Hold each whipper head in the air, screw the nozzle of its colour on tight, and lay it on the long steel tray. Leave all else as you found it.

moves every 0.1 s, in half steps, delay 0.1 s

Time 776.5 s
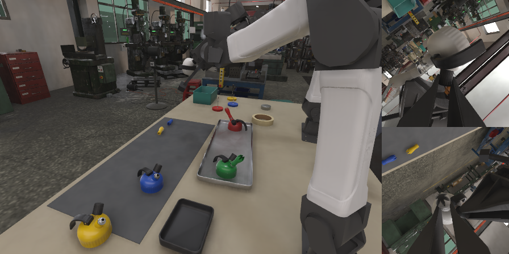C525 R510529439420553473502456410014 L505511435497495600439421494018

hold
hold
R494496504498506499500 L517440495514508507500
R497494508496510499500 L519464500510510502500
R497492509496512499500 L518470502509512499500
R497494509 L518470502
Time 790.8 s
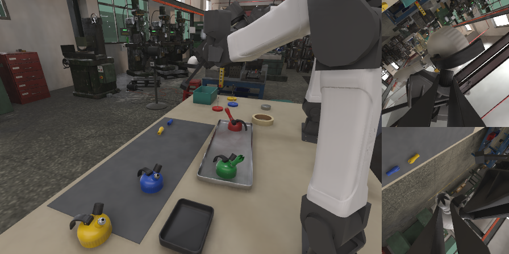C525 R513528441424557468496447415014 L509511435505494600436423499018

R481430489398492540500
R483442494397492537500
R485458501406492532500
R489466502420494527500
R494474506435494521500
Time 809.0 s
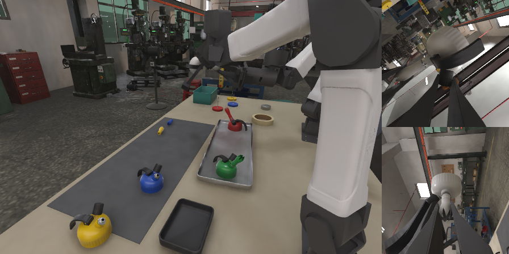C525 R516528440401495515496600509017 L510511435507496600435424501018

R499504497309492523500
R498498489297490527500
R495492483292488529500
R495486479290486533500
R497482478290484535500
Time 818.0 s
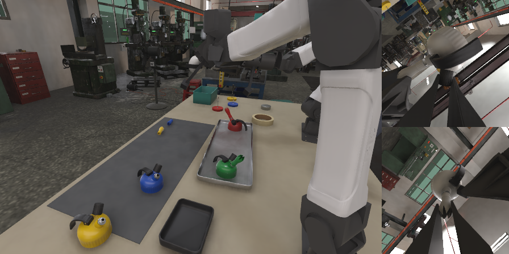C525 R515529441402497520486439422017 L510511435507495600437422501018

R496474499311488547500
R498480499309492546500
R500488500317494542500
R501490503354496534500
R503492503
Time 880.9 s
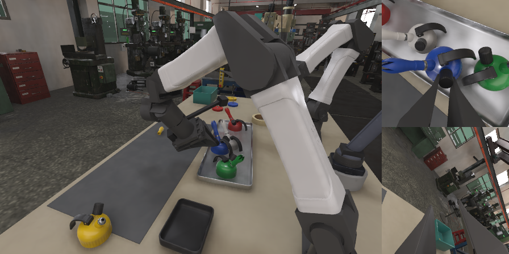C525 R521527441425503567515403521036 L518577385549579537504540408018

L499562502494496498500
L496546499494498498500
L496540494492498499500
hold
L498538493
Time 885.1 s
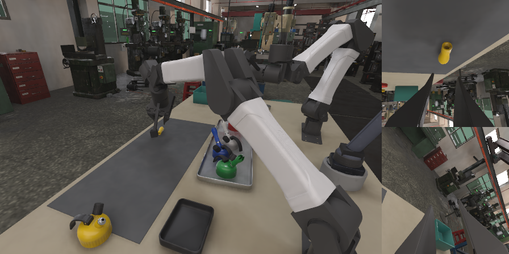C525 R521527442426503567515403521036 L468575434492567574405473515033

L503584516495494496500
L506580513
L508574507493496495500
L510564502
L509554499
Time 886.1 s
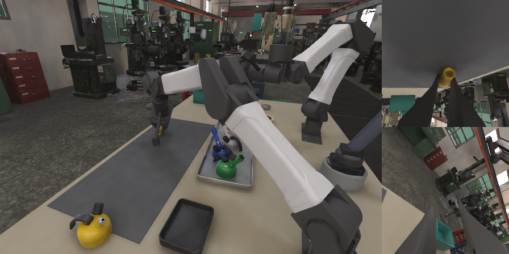C525 R521527442426503567515403521036 L468584435491568573404474513015

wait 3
L506522496
L506508494493500495500
L513492494493506495500
L518472496492512497500
L526436499497522503500
L540416500501534509500
L566438483497550508500
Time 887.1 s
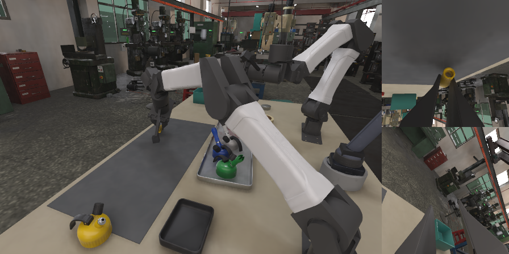C525 R521527442426503567515403521036 L468580435492569572405474515015

L591462467494564506500
L616468457495576507500
L632472452498586506500
L644476450504592506500
L645478450511594504500
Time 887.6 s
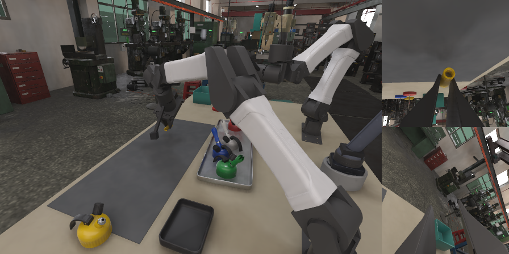C525 R521527442426503567515403521036 L479578430510572568413473541015

L629484460515584505500
L606496470519568505500
L574530482515546501500
L549562488507526498500
L524570492500512500500
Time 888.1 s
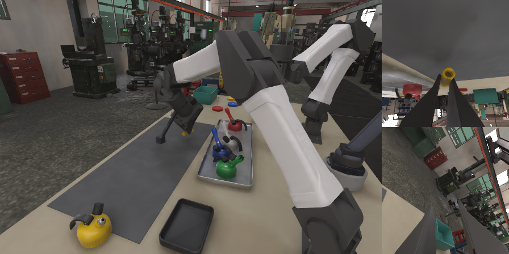C525 R521527442426503567515403521036 L498581421537571560436473572015

L506560494497504503500
L501548498494502504500
L501548496
L502548494
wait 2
L503524499497500503518
L500502500499500502500
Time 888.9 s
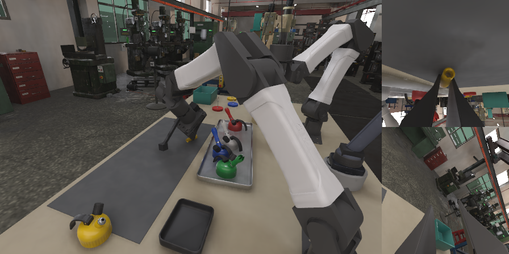C525 R521527442426503567515403521036 L500586419540571558438474574019

L501482492498500499500
L497464484498500499500
L492448476496498499500
L485436460492490497500
L467430437485472495500
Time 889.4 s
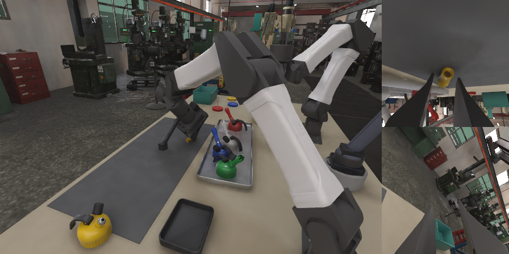C525 R521527442426503567515403521036 L500585419540571558438475574033

L446430408478448496500
L426432380472420494500
L415442352469400493500
L417462336468386488500
L418476332468380488500
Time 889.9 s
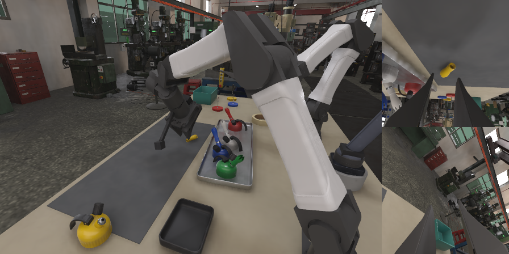C525 R521527442426503567515403521036 L491577403526577558418486555033

L419482328471378487500
L423482325472378488500
L424476328477378487500
L426472327480378491500
L437470326483376489500
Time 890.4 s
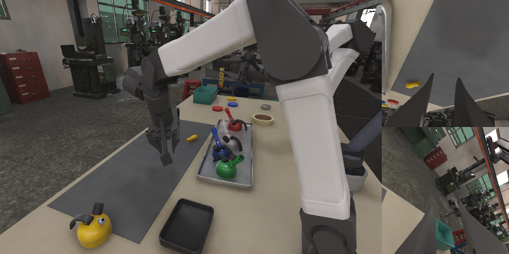C525 R521527442426503567515403521036 L478575373497586551400499495033

L446472325483378488500
L451474323485378488500
L452474321487378489500
L450468320489378494500
L447464323492380497500
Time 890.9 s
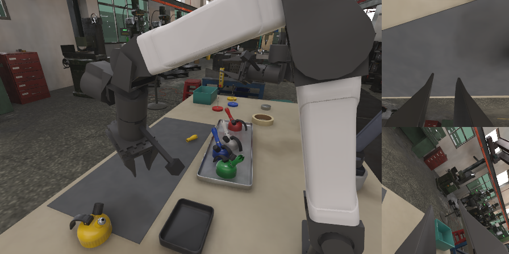C525 R521527442426503567515403521036 L465571343473590533425502434033

L451472342494390498500
L453482364494404498500
L460484398496428501500
L473494433498452499500
L488504462
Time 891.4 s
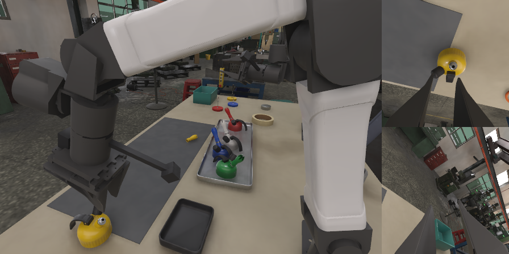C525 R521527442426503567515403521036 L457568317460591512471500404033

hold
hold
hold
L495522509503498499500
L490538522506500500500
L484558526508500501500
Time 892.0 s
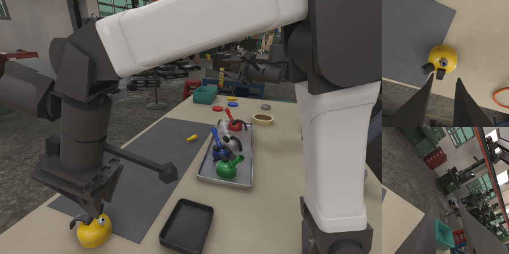C525 R521527442426503567515403521036 L456568314460591509478500403033

L482576526508500501500
L487580523
L491574520506500496500
L494554517
L496538516505500498500
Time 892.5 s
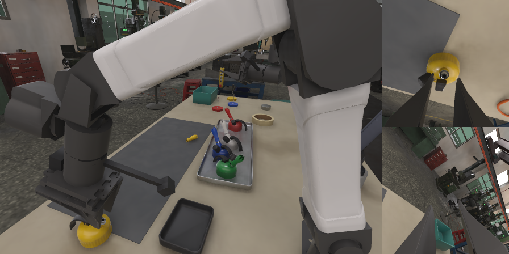C525 R521527442426503567515403521036 L455577316461591511477502403033

L500528513503500497500
hold
hold
L504522512504500495467
hold
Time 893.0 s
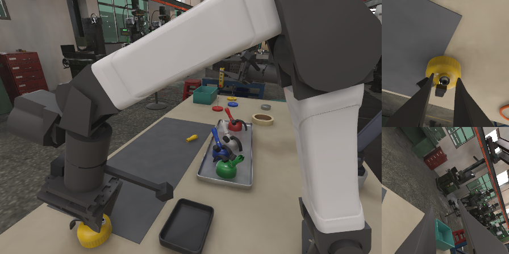C525 R521527442426503567515403521036 L454579317460591511477502403033

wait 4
L504488506503500499500
L504456501499504502500
L510436497499520502500
L515422495497542503500
L511416493497570508500
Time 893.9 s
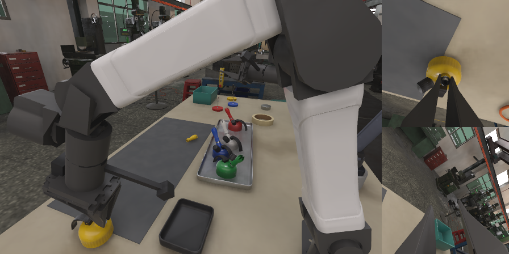C525 R521527442426503567514403521036 L455578316462592511476502403014

L507422492495594513500
L500446489497606514500
L494476487497608514500
L489506490499592515500
L487530495502572513500
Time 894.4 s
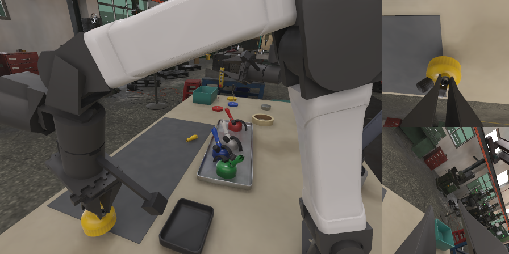C525 R521528442426503567514403521036 L456571314468592524436498423013

L489552500503546510500
L496570501501526503500
L504578495499510496500
L507568488496502494500
L502548488496500494500
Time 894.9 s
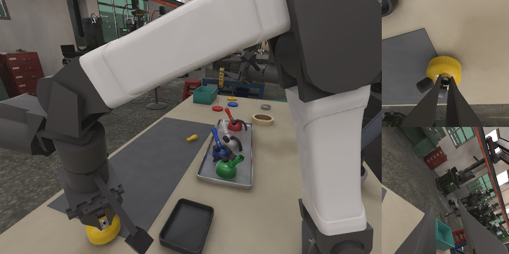C525 R521528442426503567514403521036 L457578313473591530421497439013

L502532488
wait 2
R493514491515490482496 L499514496498500499520
R480522480527482465500 L498496499499500502500
R472540471546470442500 L501480498499502502500
R470556466561460424500 L503462492
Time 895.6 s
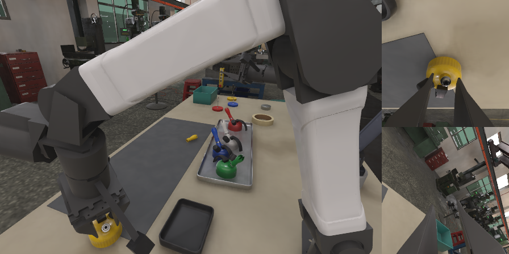C525 R521529441424505565508402517032 L457579313473591530421497438033

R470568466572450413500 L513444488498502499500
R474580467576444406500 L523426485497500497500
R480588467579438405500 L533408478484492492500
R484590467581434406500 L543398475467480486500
R483590464580430408500 L542404479443470482500
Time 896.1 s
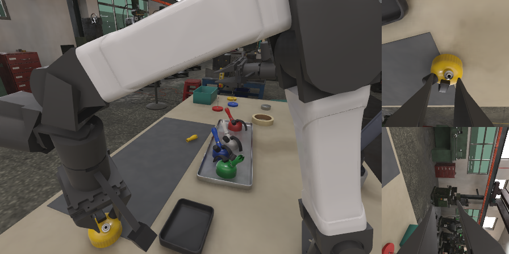C525 R516538437416519550467408479032 L459573312476593529421498438033

R485590465579426411500 L535418491420462480500
R486586467577422415500 L525438513404458489500
R487582470574418418500 L513466530394458500500
R489580471571412421500 L505510540392460516500
R489580471570408423500 L501540545394466534500
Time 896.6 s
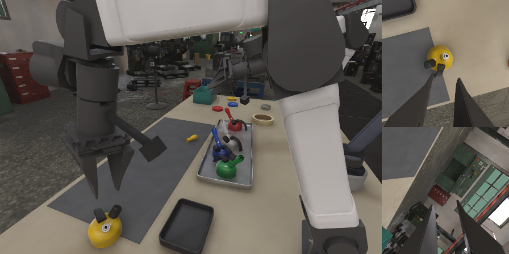C525 R511549432414541530450445433032 L460560318476596488430474433033

R491580471567402426500 L498556548406478547500
R494582470564398429500 L498564548420488550500
R494582470558394434500 L505566534441496538500
R493582472552390438500 L507558522461500524500
R492584469546384442500 L506540506477500515500
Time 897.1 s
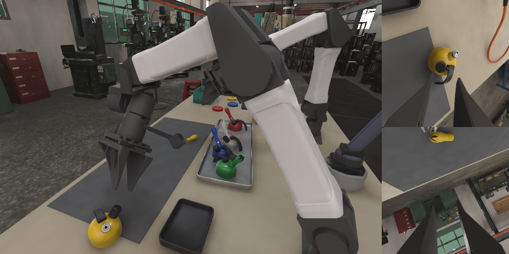C525 R506559427424565508480488403032 L463571329463576446441436451033

R491584467538380448500
R489586464531378454500
R488586462523378459500 L495510496494498506500
R486584463515386465500
R484576467508402473500
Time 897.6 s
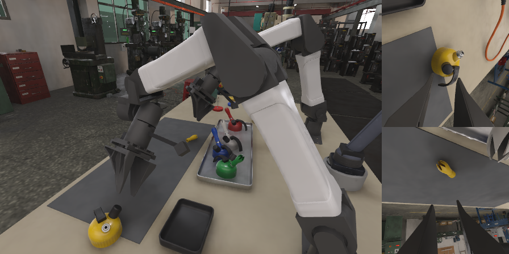C525 R500572421446582483540507408032 L464573330460571442443431455033

R483564477503428480500
R488548487500454487500
R493530495
R496516499
hold
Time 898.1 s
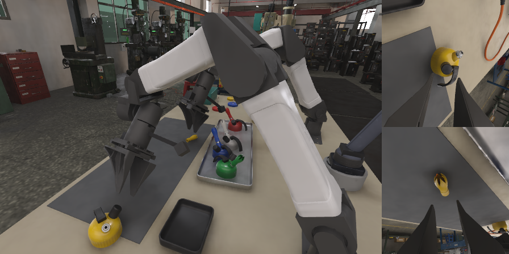C525 R496581417462587469568504427032 L464573330460571442443431455033

hold
R496528501499502497500 L491508495504500501500
R496548499498506495500 L483508489513500500500
R496564501498508495500 L473516480516500502500
R495576502498510495500 L471526468518500498500
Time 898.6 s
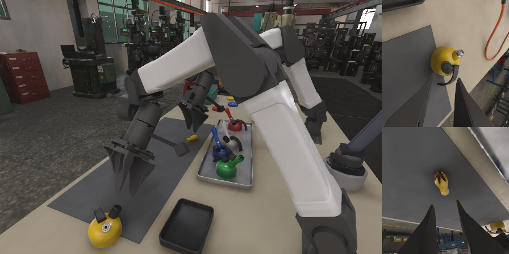C525 R495581417462587469569504428032 L463574329459571442444431454033

R500580506498508493500 L476540461512498496500
R504572508 L483548464507500492500
R504558508500506494500 L489540477505502493500
R504544508 L496532488503502492500
R502536507499504496500 L500526494
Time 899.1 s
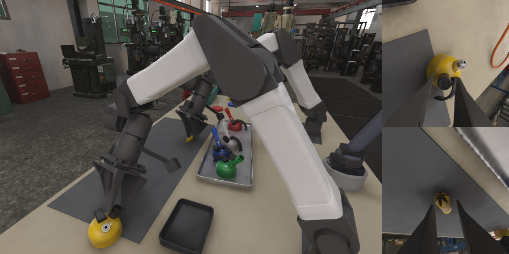C525 R496589417463588469568503427032 L460579323463574444443434450033

hold
hold
hold
R504530508500504494468 L504518495500502494467
R504530508
hold
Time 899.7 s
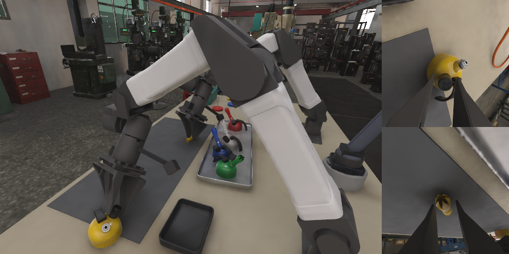C525 R495589417463587469568503427019 L459580323463574445443435450020

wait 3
R505486504501502498500 L504482499501500498500
R505444504499504502500 L506448506501498503500
R509408510495518502500 L514428526514492509500
R517376519491536501500 L521410552533484516500
R527346531483558505500 L526392586556474529500
R537324545476580508500 L536376619579466539500
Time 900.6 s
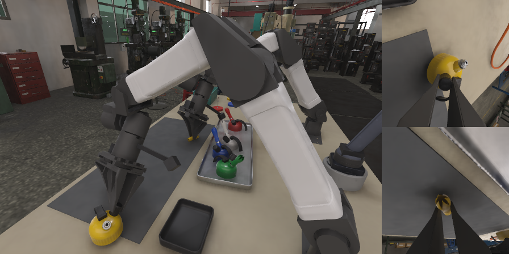C525 R497587417464588469566500425015 L460577324464575445444435448018

R541312557467596516500 L549362647597460544500
R550312563458606521500 L560356664612456543500
R563322561450610520500 L566354677622458538500
R567328556445610523500 L566354683629460532500
R574332548440608525500 L566352690632464522500
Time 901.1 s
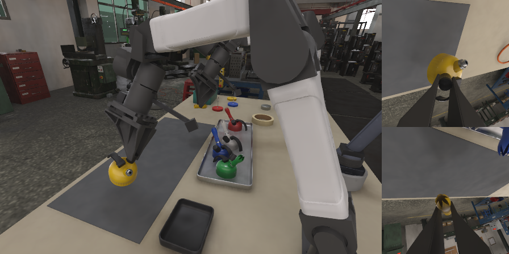C525 R504557426444579477526490404015 L466557346452585477468459415018

R582336543437604528500 L562350694635468515500
R583346541438594531500 L562354699637472505500
R572360541442580530500 L567358698638478495500
R543376539453558530500 L572352696639484486500
R514398537466536524500 L577344694640492478500
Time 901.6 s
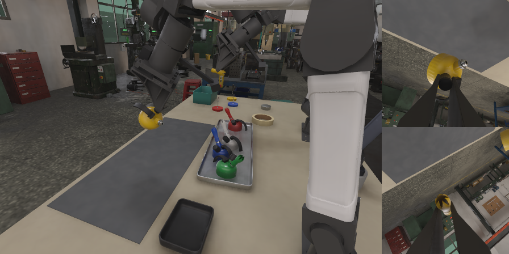C525 R519528433422562491480461410015 L478537374446580525484519403018

R492452529481516510500 L583340687637502469500
R480492520492504497500 L588334687635512462500
R480506510498496493500 L590344688630520453500
L595360685622530444500
L599372678613540439500
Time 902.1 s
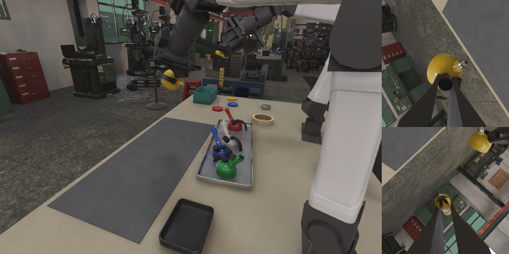C525 R520517439416554496471449419015 L490520403456556570495576436018

R502504501 L600384670603548437500
L595406655589552441500
L588426632574552448500
L570454600552542461500
L550470569535530474500
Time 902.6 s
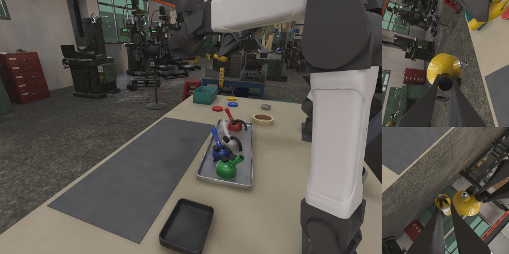C525 R519520439418557495470450419015 L505506431486522597515597480018

L528472540
L515466523
hold
L507458509514506503500
hold
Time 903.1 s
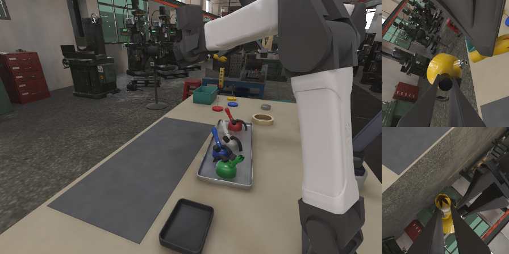C525 R519520439418557495470450419015 L510507439499514599525596487018

hold
R499492508500506500500 L513472500509508499500
R499494515500512500500 L518478496506510496500
R498494516500516500500 L519480494505510493500
R498494518 L519480494
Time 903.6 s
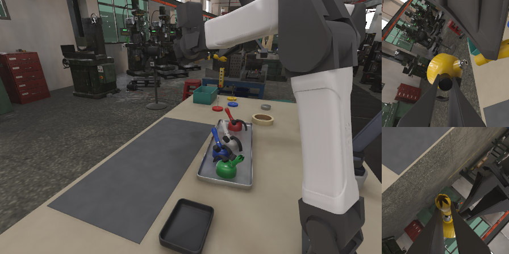C525 R519520439418557495470450419015 L511505439500512599525596488018

hold
L513482494
hold
hold
R495488507501504504500 L513478494507506505500
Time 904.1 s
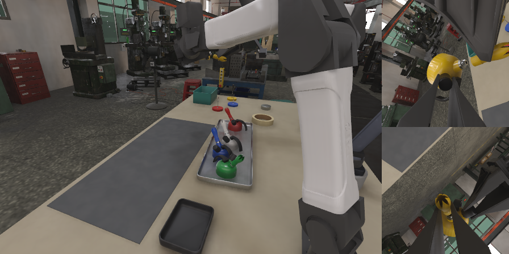C525 R519520440418557500466450420015 L512505438502512599526596488018

R492484510504504508500 L513476494507506509500
R490482511 L513476494509506512500
L513476494
hold
L513474494507506509500
R491484507
hold
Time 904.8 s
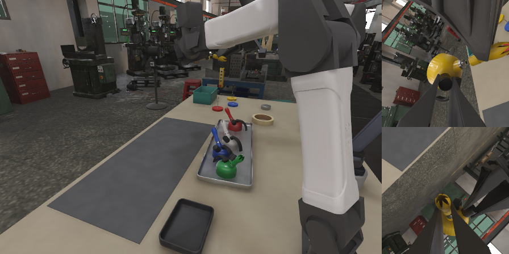C525 R519520441418557500466450420015 L512505438502512599524596488018

hold
R488482509503504510500 L513474492508506507500
R486480510 L515474493508508507500
R485478512504504512500 L516474491
L516474491508510507500
L514474490
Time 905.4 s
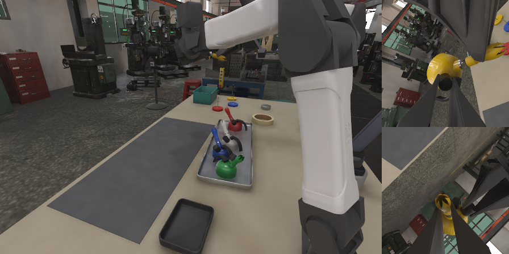C525 R518520441417556501466450420015 L512505438503512599524596488018

hold
hold
R481462495480492527500 L509474493507504505500
R472442483455482548500 L506474494508502503500
R471430479432474565500 L505474493
R480420480420468575500
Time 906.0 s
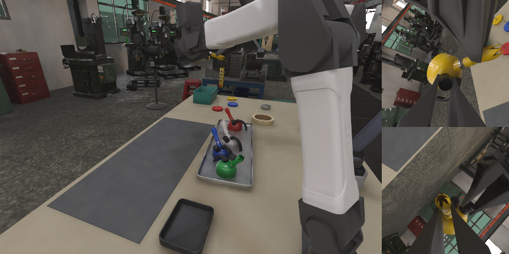C525 R517519441414551496470443424015 L512505438503512599524596488018

R489418483420470575500
R493420489425472573500
R494438494431478562500
R494460498439482550500 L511474493507504505500
R497478501453488536500
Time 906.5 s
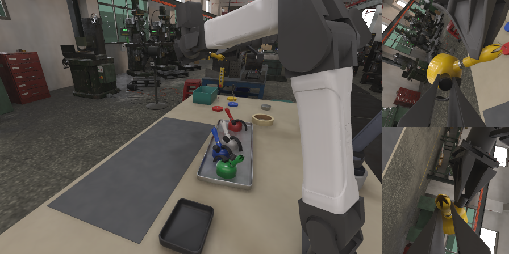C525 R515519440406518472497411455015 L511505438503512599524596488018

R501492503466490524500
R512494496
R523492489490492509500
R524492487496492505500
hold
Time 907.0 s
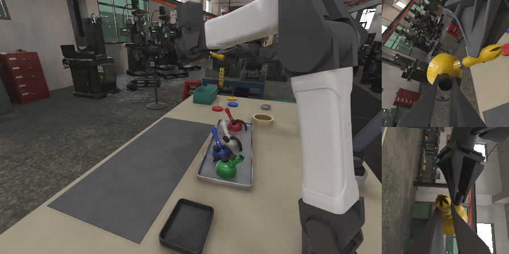C525 R515519440406502467508405470015 L512505438503512599524596488018

R521492489
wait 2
R516498491499502502535
R517510493503514499500
R531538496516532486500 L505474493
R545566506533550474500 L505474493508502503500
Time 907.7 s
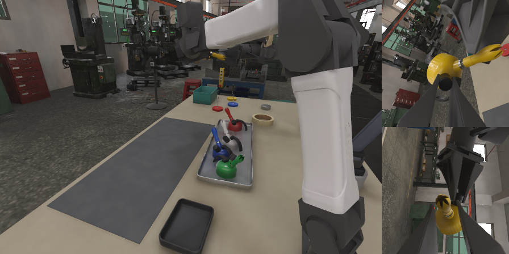C525 R516519440406502467508405470043 L512505438504512599524596488018

R555558511556560467500
R558542521577566464500
R552526534588566464500
R543518541595564462500
R531510549596560463500
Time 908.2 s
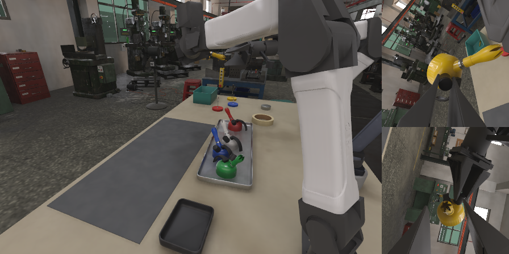C525 R524521436401514493492415449050 L512505438504511599524596488018

R525504554598556463500
R526498552600554466500
R528488553604554465500
R525478547612552466500
R525466543621552465500
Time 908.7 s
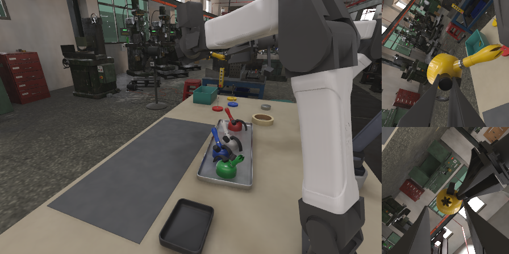C525 R527520437406523526465451420050 L512505438504511599524596488018

R525454532633552463500
R520442520639550463500
R516448508640542461500
R514460503636534458500
R516478504627528454500
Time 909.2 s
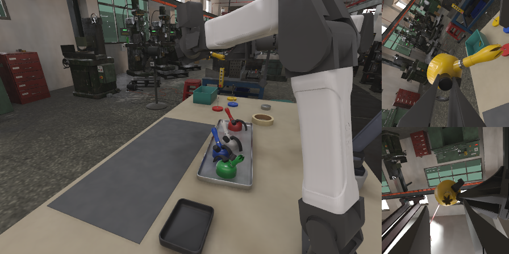C525 R528517436418512556447518417050 L512505438504512599524596488018

R515492505619522452500
R509486499614514454500
R505474493611506457500
R502470490614502454500
R497476486618500451500
